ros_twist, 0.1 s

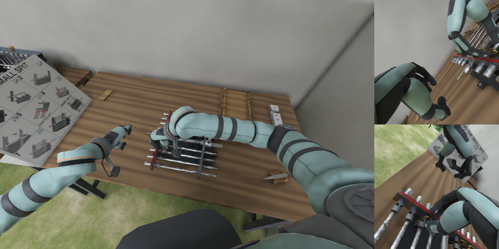R 415 -7 113, 0 0 -100, 58 81 0, 17, tips 13 25 105, 18 54 105, 3 54 105. L 463 107 139, 39 -13 -91, -75 53 -40, 16, tips 14 -19 91, 14 -60 91, 5 -36 62. Base. Camera 109 -20 614, 60 -17 -78, -25 -97 2

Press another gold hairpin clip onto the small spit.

right_twist: {linear: {x: 0.002, y: 0.002, z: -0.027}, angular: {x: 0.00, y: 0.00, z: 0.00}}
right_gripper: {position: 0.017}
right_thumb: {thumb_x: 0.000, thumb_y: 0.000, thumb_z: 0.000}
right_index: {index_x: 0.000, index_y: 0.000, index_z: 0.000}
right_middle: {middle_x: 0.000, middle_y: 0.000, middle_z: 0.000}
left_twist: {linear: {x: 0.000, y: 0.000, z: 0.000}, angular: {x: 0.00, y: 0.00, z: 0.00}}
left_gripper: {position: 0.017}
left_thumb: {thumb_x: 0.000, thumb_y: 0.000, thumb_z: 0.000}
left_index: {index_x: 0.000, index_y: 0.000, index_z: 0.000}
left_middle: {middle_x: 0.000, middle_y: 0.000, middle_z: 0.000}
cmd_vel: {linear: {x: 0.000, y: 0.000}, angular: {z: 0.00}}
